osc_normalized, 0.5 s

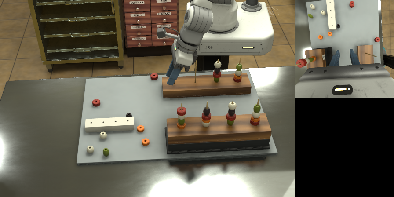R 541 -188 1058, 3 -37 -93, -100 -9 0, 32. Camera 1651 -162 1930, -75 -7 -65, -6 100 -4

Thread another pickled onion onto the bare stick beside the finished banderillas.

[0.421, -0.543, -0.165, 0.000, 0.000, 0.000, 0.42]
